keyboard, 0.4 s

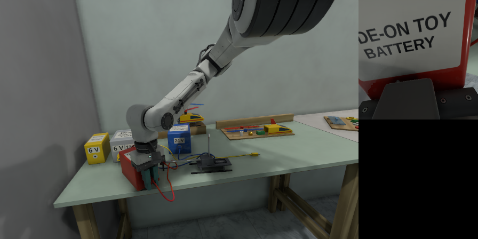R -112 347 474, 1 100 -2, 79 0 62, 16. Base. Camera 369, -2 28 96, 100 6 0

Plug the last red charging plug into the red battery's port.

> a1 f1 w1 i1 j1 x16
